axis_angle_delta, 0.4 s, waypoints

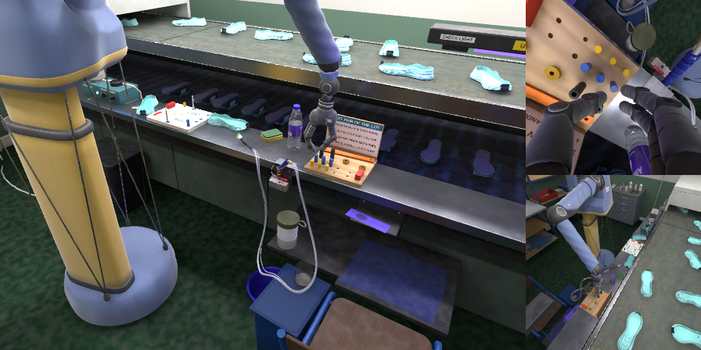R 321 -919 841, -4 6 -100, -35 93 7, 21, tips 0 -22 177, 15 21 178, -15 21 178. Base. Camera -1010 -1080 1562, 80 24 -55, 30 -95 1

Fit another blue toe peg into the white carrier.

position: 0.1 0.0 -0.2; rotation: -0.81 -0.25 -0.53 0.1; gripper: 2.0; thumb: 0.0 0.0 0.0; index: 0.0 0.0 0.0; middle: 0.0 0.0 0.0
